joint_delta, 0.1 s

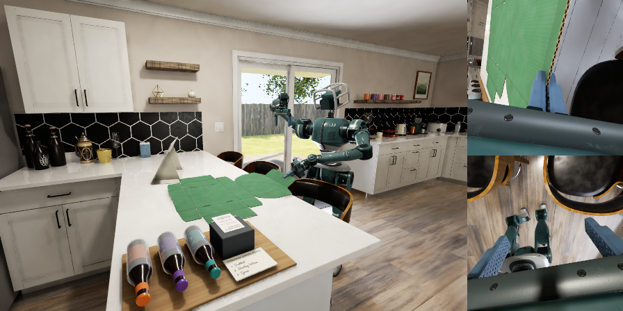R joints 154 48 -120 107 -46 100 -128, 348 -228 360, 0 0 -100, 0 -100 0, 110. L joints 71 27 -91 85 27 -32 -22, 634 8 47, 72 -47 -51, -53 12 -84, 2. Torso joints 454. Base. Camera 1774 771 466, -66 -73 -20, -74 67 -1

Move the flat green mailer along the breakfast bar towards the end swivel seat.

R499500500499500500499500 L532436469371585560449498 B500500500
